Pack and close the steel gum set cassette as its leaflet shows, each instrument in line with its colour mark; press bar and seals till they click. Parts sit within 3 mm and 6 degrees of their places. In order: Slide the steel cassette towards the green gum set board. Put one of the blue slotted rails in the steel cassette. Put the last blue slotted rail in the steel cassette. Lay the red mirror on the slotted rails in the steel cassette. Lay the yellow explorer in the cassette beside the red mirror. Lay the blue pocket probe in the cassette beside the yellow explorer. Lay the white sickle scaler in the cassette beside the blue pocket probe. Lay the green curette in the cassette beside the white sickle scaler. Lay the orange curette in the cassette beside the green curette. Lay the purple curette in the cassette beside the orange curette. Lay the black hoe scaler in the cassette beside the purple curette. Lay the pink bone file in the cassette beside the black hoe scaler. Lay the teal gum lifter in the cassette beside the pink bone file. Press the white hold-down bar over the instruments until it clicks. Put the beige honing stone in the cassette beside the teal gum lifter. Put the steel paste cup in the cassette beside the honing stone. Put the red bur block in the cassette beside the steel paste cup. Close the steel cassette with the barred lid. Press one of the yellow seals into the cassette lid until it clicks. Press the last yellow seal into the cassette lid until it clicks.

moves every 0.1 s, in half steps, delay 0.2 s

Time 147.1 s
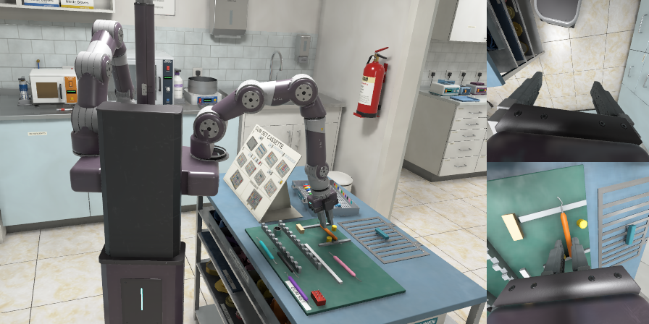C521 R590683572529595508589470533018e553562568 L392647646500600500400500493094e390531608

R506518501
R503512501
hold
hold
hold
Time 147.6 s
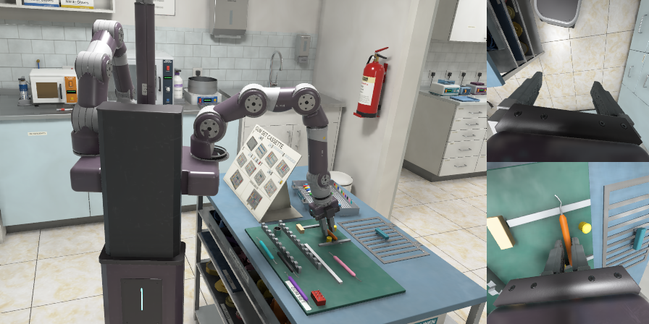C521 R591689573529595508589470534018e555567569 L392647646500600500400500493094e390531608

hold
R499498498500500500482
hold
hold
hold
hold
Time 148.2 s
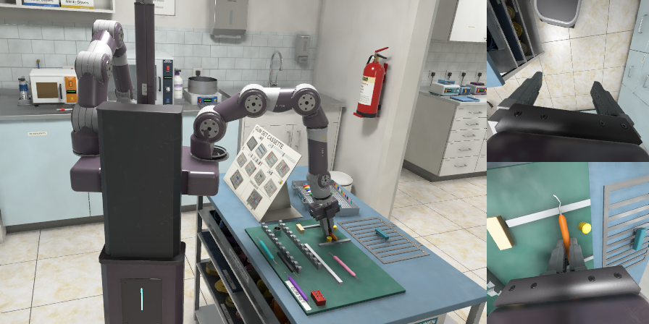C521 R592688573529595508589470534012e555567569 L392647646500600500400500493094e390531608

hold
R498482501
R500464500
R504442502497494499500
R512428504493486497500
R533432510491480489500
R550446515488476479500
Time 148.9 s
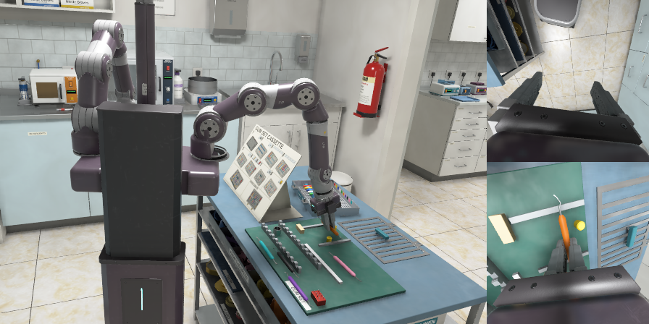C521 R593680573530595508588470537012e552557570 L392647646500600500400500493094e390531608

R561462517489478472500
R559474516489480469500
R558482515488482467500
R558486515487484466500
R564490520485482467500
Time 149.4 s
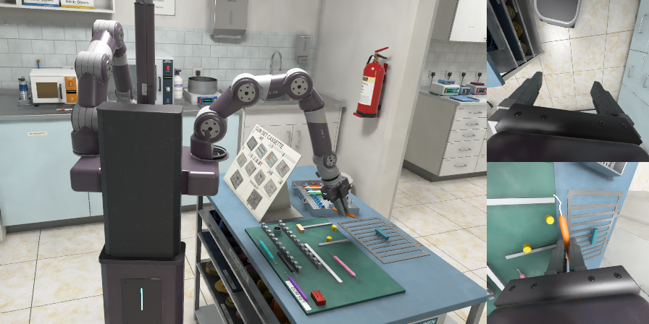C521 R607669577548588506571457556012e547558573 L392647646500600500400500493094e390531608

R567492530483478470500
R559494550485476481500
R547496565487474494500
R526498562489476512500
R505502552492480527500
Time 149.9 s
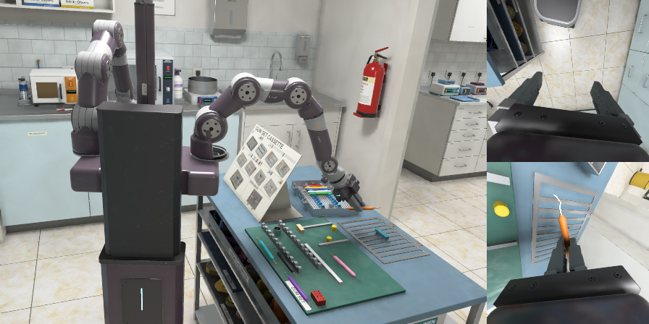C521 R624668588565576507546453575012e549565580 L392647646500600500400500493094e390531608

R494502542491484534500e517498522 Le499500498
R489502538491486534500e518502524
R485502539491488534500e516510525 Le500498500
R483502540490486535500
R479502545489482534500
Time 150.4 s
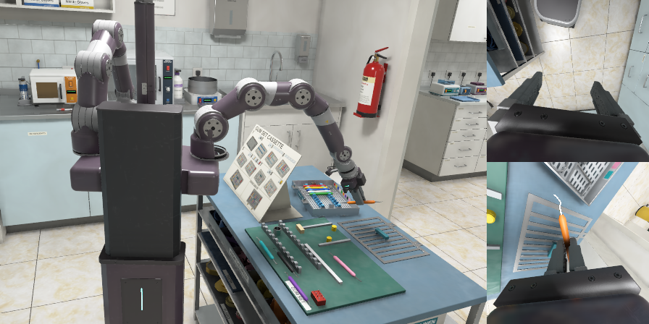C521 R624669599543590508545471585012e553566586 L392647646500600500400500493094e390531608

R475500553491478530500
R468500569493472522500
R462498585496466512500
R458498590504464509500
R458500585511464510500
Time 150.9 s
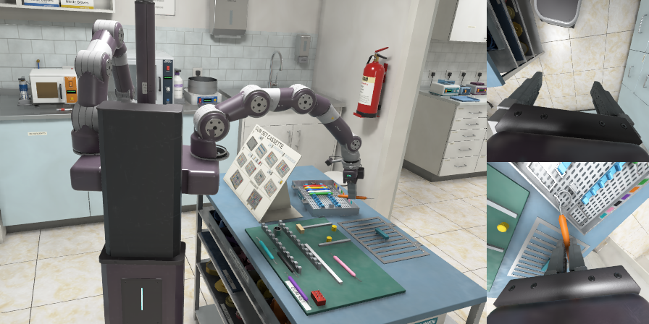C521 R618670614517598505531490595012e554572596 L392647646500600500400500493094e390531608

R460504581518466510500
R462508577521468510500
R465514574522468512500
R465522571519468511500
R470534560517470508500
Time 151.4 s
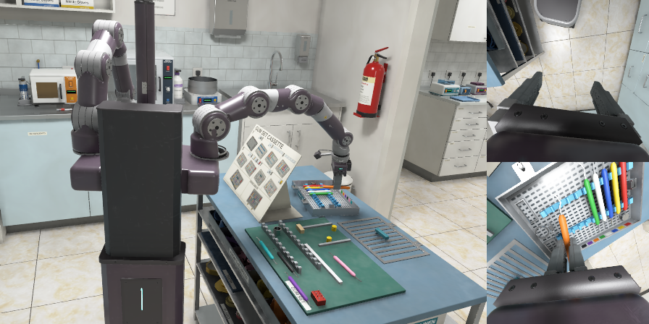C521 R607671637504598520502480598012e552577603 L392647646500600500400500493094e390531608

R474544548512474504500
R484542527506484501500
R492534510
R497518499
R499504498502500499500
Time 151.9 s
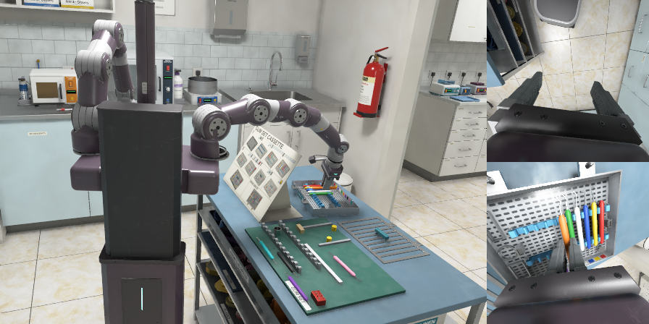C521 R601681650493596529482471594012e552590607 L392647646500600500400500493094e390531608

hold
hold
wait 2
R498498497
R497496495
hold
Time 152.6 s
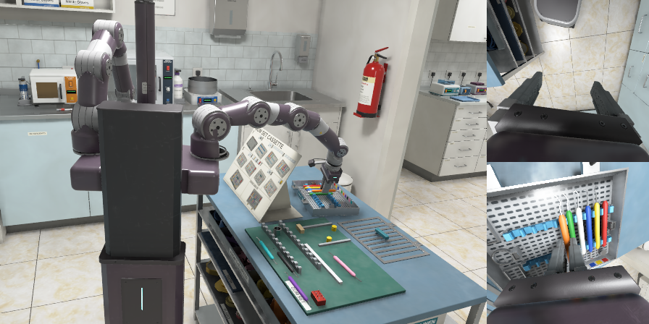C521 R601683650493595529482470594012e552591607 L392647646500600500400500493094e390531608

hold
hold
R499498498
hold
hold
hold
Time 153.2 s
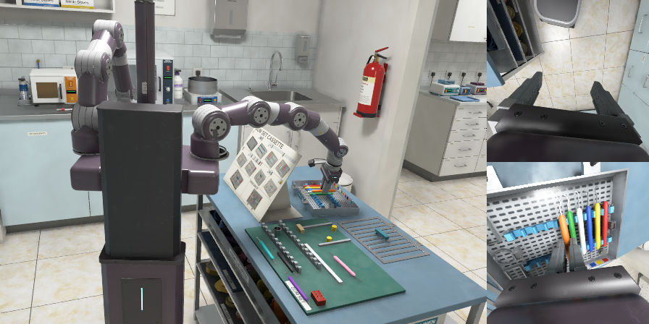C521 R601683650493595529482470594012e552591606 L392647646500600500400500493094e390531608

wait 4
R497502499
R496508498
R496510498
R497508499
R497506499
R497506499502498499500
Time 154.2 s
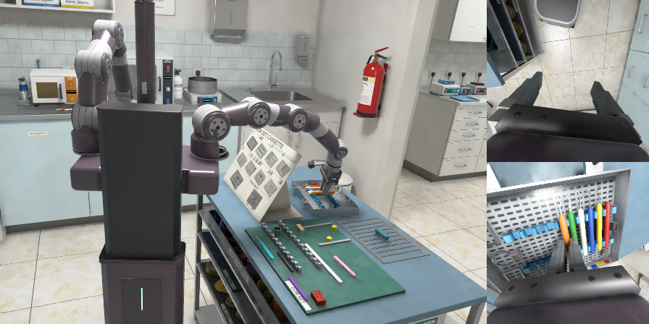C521 R601685650493595529482470594012e552593607 L392647646500600500400500493094e390531608

R498508497
R498508497500500500500
R499508498
R499506498
hold
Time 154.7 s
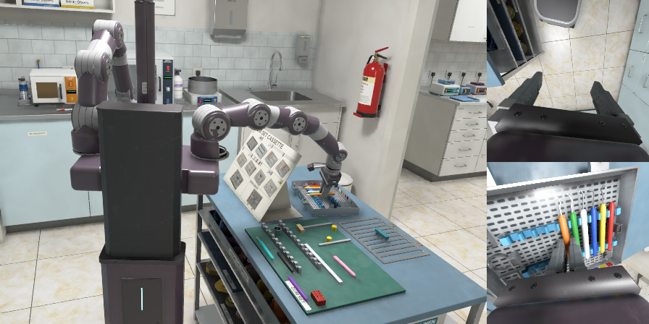C521 R601687650493595530481470593012e552596607 L392647646500600500400500493094e390531608

hold
hold
R496496498500500500515
R496496498500500500504
hold
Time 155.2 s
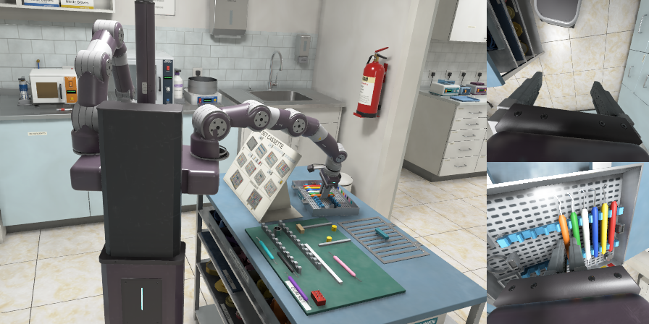C521 R601688650493595530481470593016e552596607 L392647646500600500400500493094e390531608

hold
R499496498
R498486494
R500472488
R502452484
R501438480
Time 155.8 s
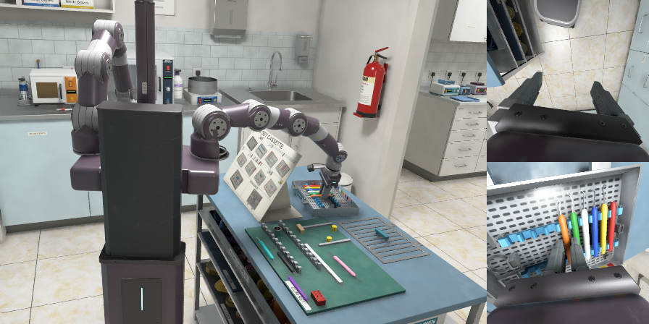C521 R601687649493595529481470593016e553593606 L392647646500600499400500493094e390531608

R502432477
R503436479
R501450483
R500466488
R498482494
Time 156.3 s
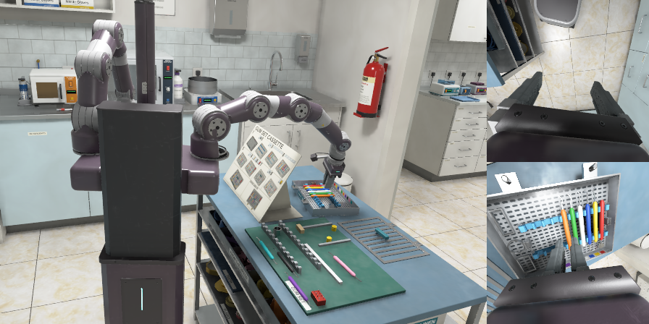C521 R602672645494595530481470593016e552579603 L392647646500600500400500493094e390531608

hold
hold
hold
B498501495
B491503481
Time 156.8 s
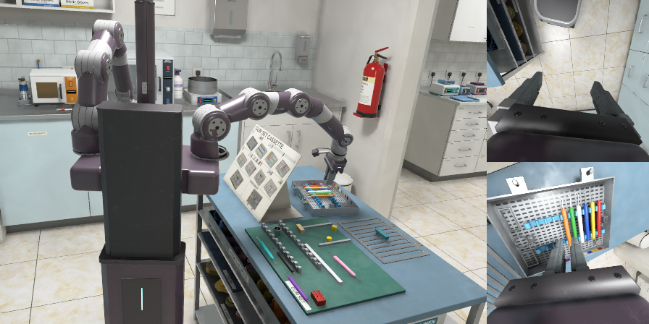C521 R602669644493595530482470594016e552577603 L392647646500600499400500493094e390531608

B484505467
R498494489 B481505461
B484504468
hold
hold
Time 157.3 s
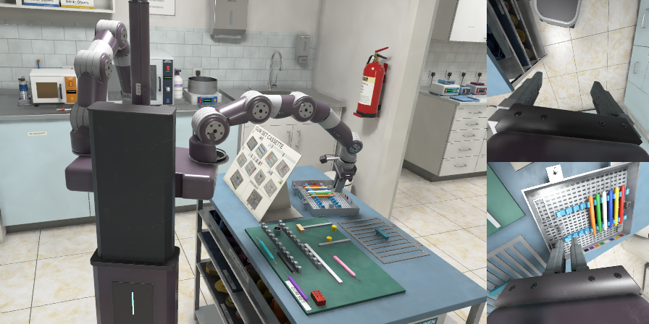C521 R609669618496595531491469595016e555577583 L400646641500600500400500503094e394531605

hold
hold
hold
hold
R492496481499494498525
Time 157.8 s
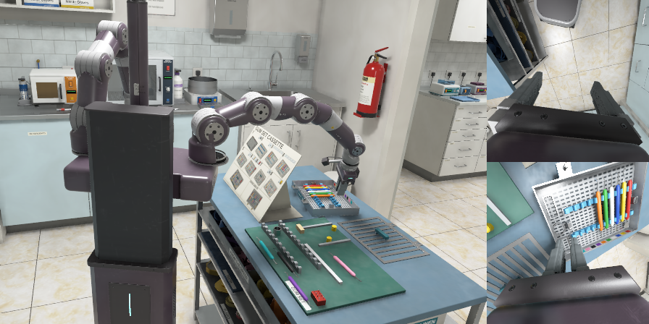C521 R609669618496595530491470595016e555577583 L401647643500600499400500503094e394531605

R486498471498488497500
R476500453496480498500
R470498433495472496500
R466498415493466497500
R462498405492464496500
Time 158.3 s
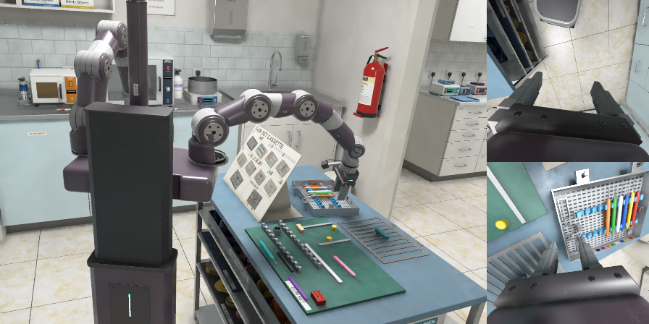C521 R604669606494596527474473593041e555572578 L400647643500600499400500503094e394531605

R459498405492462496500
R459498405493460497500
R459498405493460500500
R461500404493460500500
R461500404494460499500
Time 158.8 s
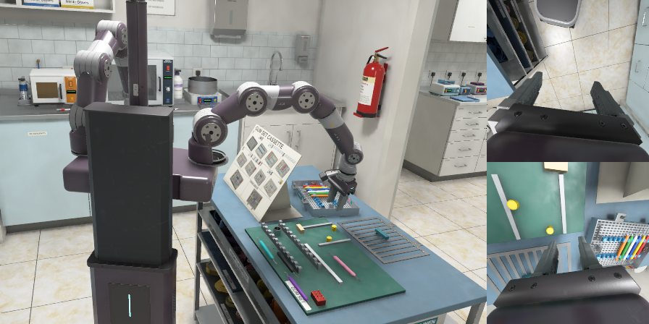C521 R595669581489598519443478579041e553564567 L400647642500600499400500503094e394531605

R460500402494462499500
R460498402494462499500
R458498403494460502500
R459498405495460503500
R462498405495460503500
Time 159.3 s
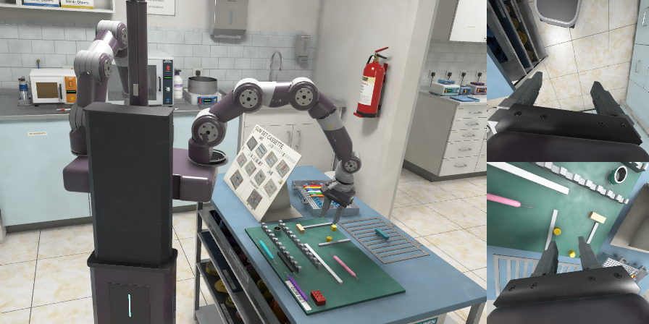C521 R585669556485598511418481554041e550559555 L400647642500600500400500503094e394531605

R461498404495460503500
R461500404497460502500
R459500405498460504500
R459498405496460505500
R461498404496460505500
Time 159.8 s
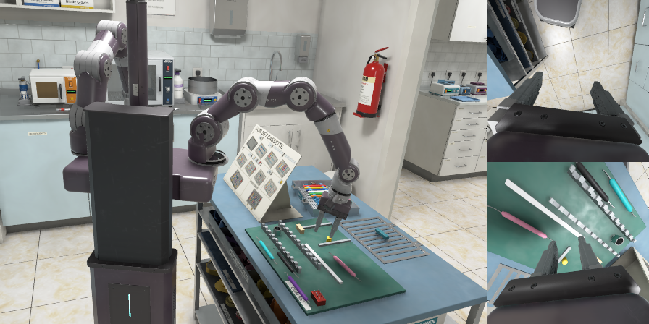C521 R576670534480598504405480525041e547558542 L400647642500600500400500503094e394531605

R461498404497460507500
R459500405497462507500
R461502404497462507500
R461508404498460508500
R461516408498462508500
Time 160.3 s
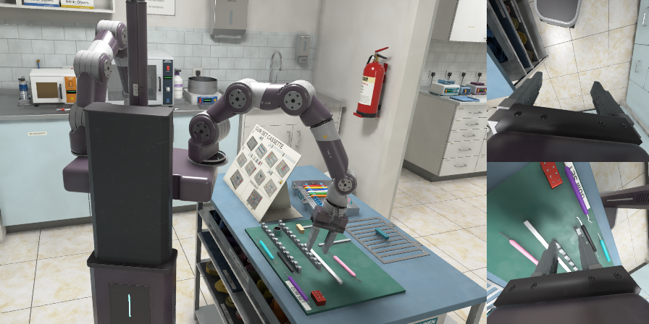C521 R566670509475597496404475490041e543558529 L400647642500600500400500503094e394531605

R464526420500466507500
R473532437500470507500
R484534461499482506500
R491530479
R497518492
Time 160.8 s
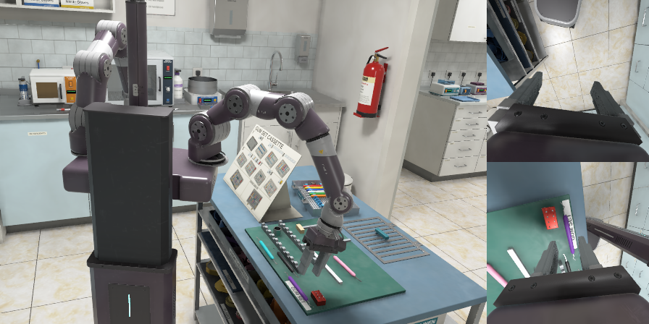C521 R558677490471595490412469464041e541566519 L400647642500600500400500503094e394531605

hold
R498498501
hold
hold
hold
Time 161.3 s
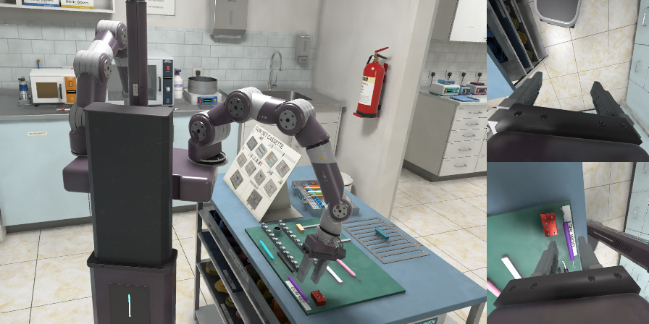C521 R558680489471595489412469464041e542568519 L400647642500600500400500503094e394531605

hold
R499498503
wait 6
R493506504500500500478
R489516509
R485526510
R484530505
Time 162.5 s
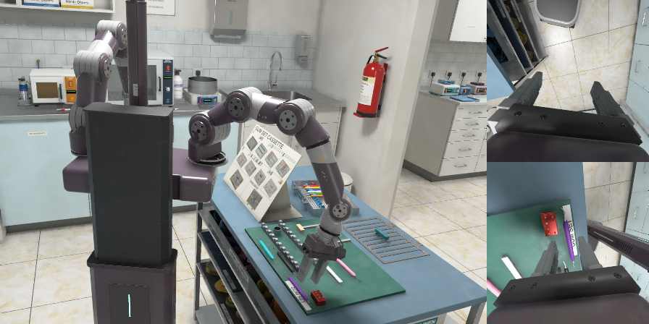C521 R557681491471595489412469464019e542569519 L400647642500600500400500503094e394531605

R484532501
R487528499
R492522498
R494514499
hold
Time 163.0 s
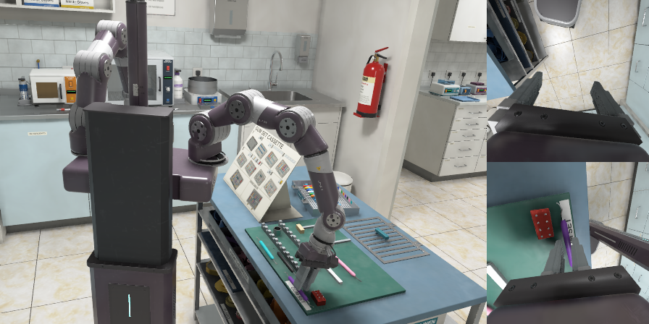C521 R554689491471595489412469464019e542575517 L400647642500600500400500503094e394531605

hold
R496506501500500500482
hold
hold
R497506499
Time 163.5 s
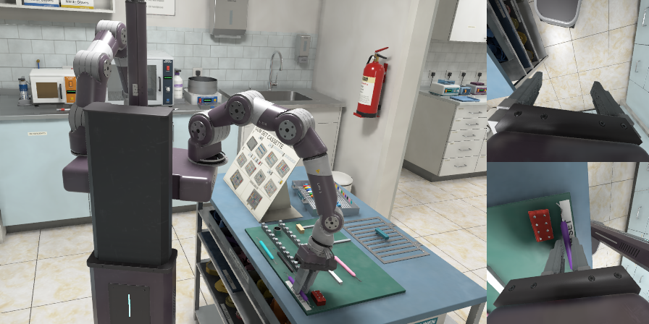C521 R554689491471595489412469464012e542575517 L400647642500600500400500503094e394531605

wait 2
R497490499
R498470501
R502442506499504498500
R505424518499510498500
R515424545499520496500
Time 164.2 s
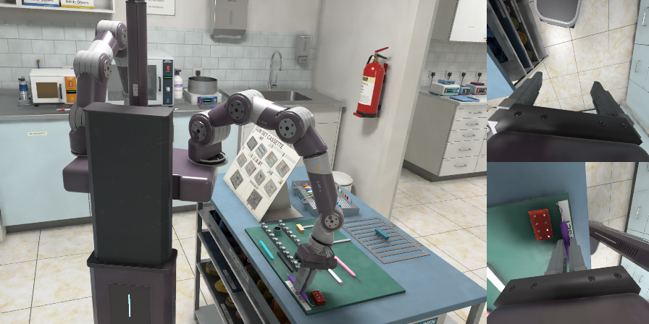C521 R555686491471595489412469464011e541569518 L401647642500600500400500503094e394531605

R528436575501530494500
R538458595501534494500
R545480605501534494500
R546492606503534493500
R544496607503534493500
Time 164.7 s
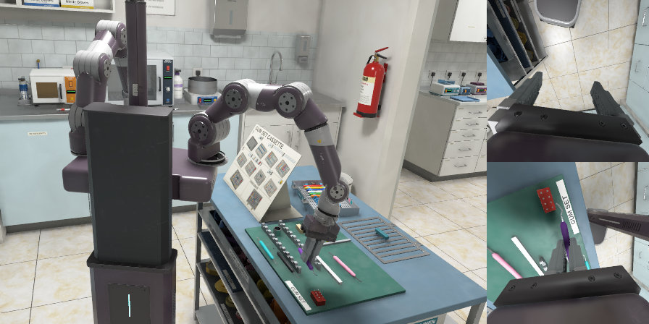C521 R563670510474596494404474489011e542557530 L400647642500600500400500503094e394531605

R543498608503534493500
R544498610504534495500
R544498610504534495500
R544498607502534496500
R543498608502536496500
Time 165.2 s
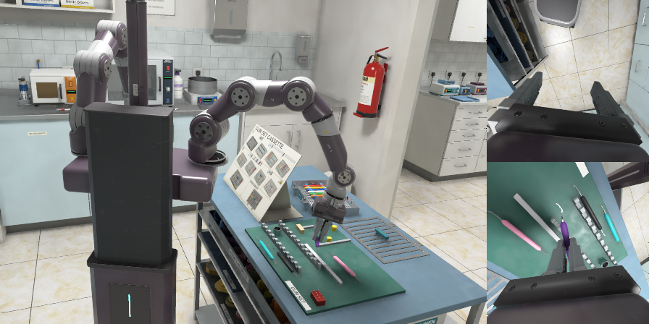C521 R574670538478598502404478519011e547557546 L400647642500600500400500503094e394531605

R543498608505536497500
R541498610505534497500
R540498608505534497500
R541496610505534497500
R539498611506534498500
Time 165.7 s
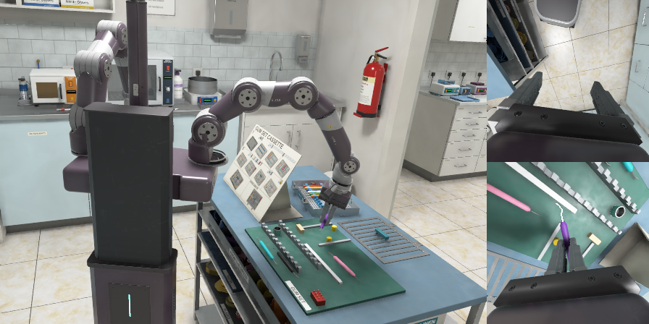C521 R586670566482598509414480547011e551560560 L400647642500600500400500503094e394531605

R536498610506536501500
R534498609506536501500
R530496612506534498500
R529496613506534498500
R524496613506534501500
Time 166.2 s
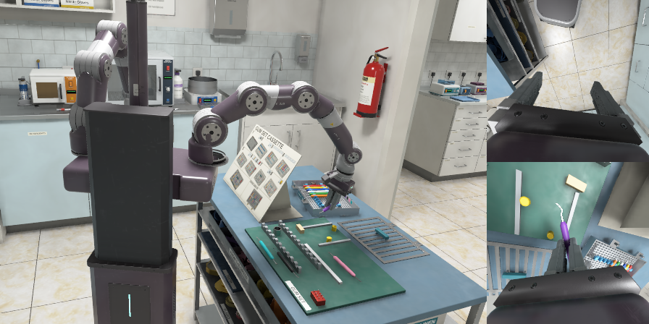C521 R595670592485598515431479569011e553567575 L401647642500600500400500503094e394531605

R521496613507534503500
R513496614508534502500
R504498615508534502500
R495508613508534504500
R489520608508534504500
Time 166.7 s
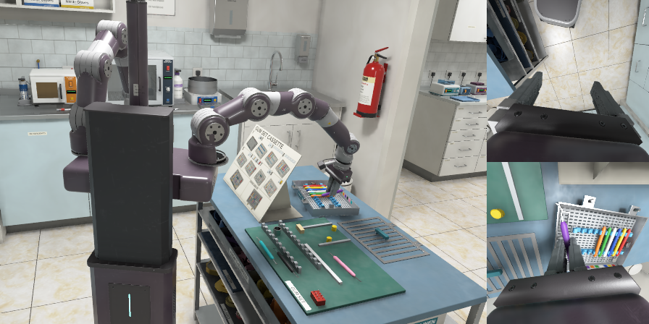C521 R600670625490597524458475587011e552576589 L401647643500600500400500503094e394531605

R491536588508530504500
R494548564507524503500
R497548535506514501500
R497536514
R498516504
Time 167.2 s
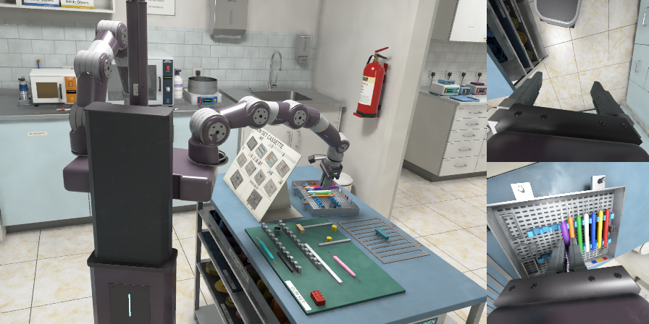C521 R599679645492595529480470593011e550591598 L400647643500600500400500503094e394531605

hold
hold
R496498498
hold
hold
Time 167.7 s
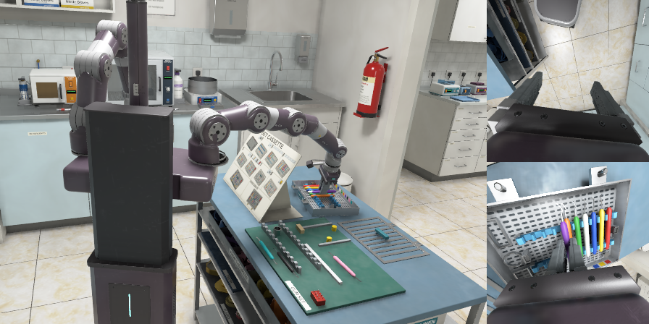C521 R598682646493595530481469593011e550593598 L400647643500600500400500503094e394531605

hold
hold
hold
hold
R498496497
R497496495
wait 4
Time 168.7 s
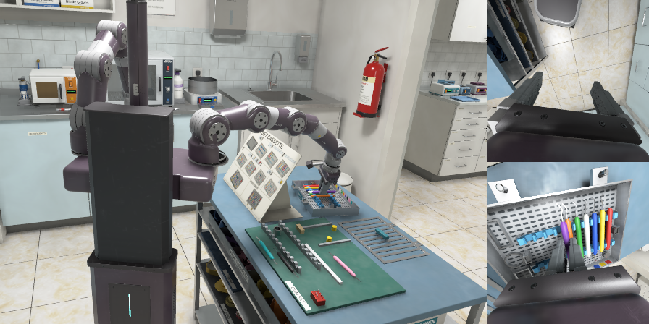C521 R598682645493595530481469593011e550593598 L400647643500600500400500503094e394531605

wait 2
R499498498
R499500496
R501504494
R503506493
R501506494
R499506496
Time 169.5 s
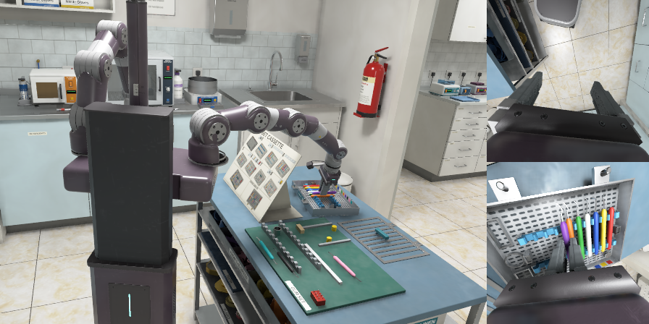C521 R599684645493595530481469593011e550595598 L400647643500600500400500503094e394531605

R498506497
R499506498
R499506498
R499506498
R498506497
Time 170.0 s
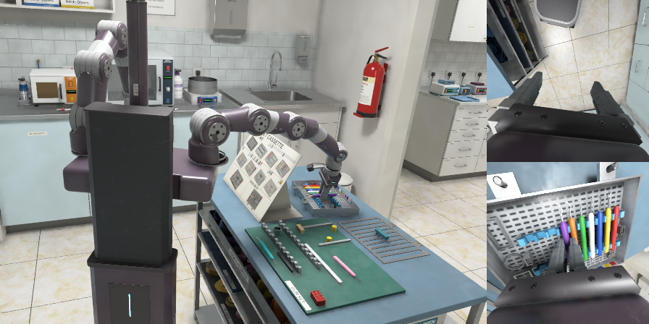C521 R599686644493595530481469593011e550598597 L400647643500600500400500503094e394531605

R496506498
R497504499
hold
hold
hold
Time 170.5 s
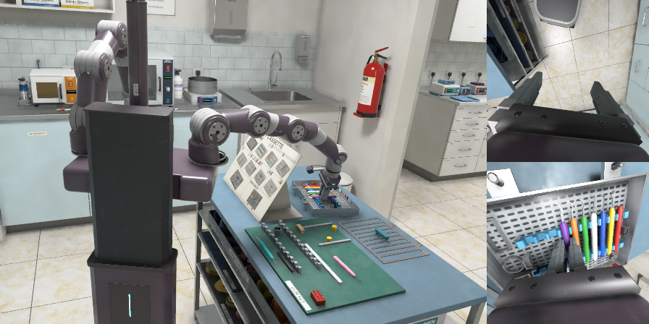C521 R600688644493595530481469593011e550600597 L400647642500600500400500503094e394531605

R496498498500500500515
R496498498500500500504
hold
hold
R499490496
R501476490
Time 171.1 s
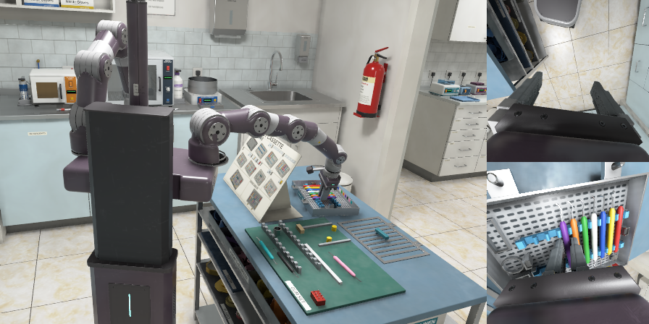C521 R599688645493595530481469593015e550600597 L400647643500600500400500503094e394531605

R501458483501496497500
R501442473498490494500
R497438459495482492500
R494444444488476486500
R492456433485472484494
